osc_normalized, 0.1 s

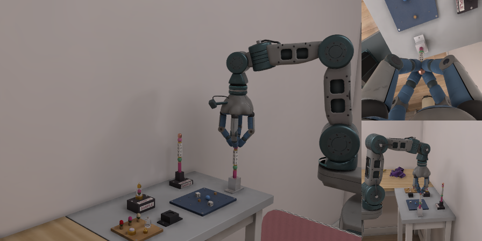R 534 59 170, 0 0 -100, 32 -95 0, 6, tips 0 -13 156, 12 0 157, 0 12 157, -13 0 157. Camera -74 1249 521, 56 -80 -21, -82 -57 1

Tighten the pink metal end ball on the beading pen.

[0.000, 0.000, -0.006, 0.000, 0.001, -0.331, 1.00, 0.000, 0.000, 0.000, 0.000, 0.000, 0.000, 0.000, 0.000, 0.000, 0.000, 0.000, 0.000]
